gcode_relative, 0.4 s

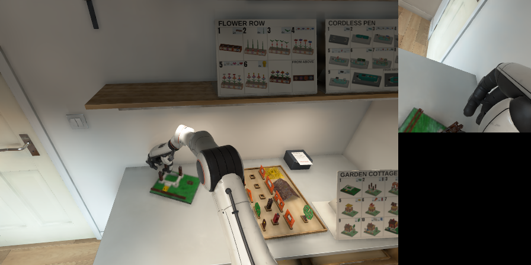R 778 296 102, 2 4 -100, 41 91 4, 14, tips 24 41 155, 25 92 157, 9 62 105, -14 57 94, -30 56 84. Base. Camera 32 150 823, 84 -7 -54, -9 -100 0

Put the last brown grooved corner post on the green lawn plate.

G91 G1 X-24.4 Y-61.0 Z8.5 A-0.3 B0.0 C2.2 S13.9
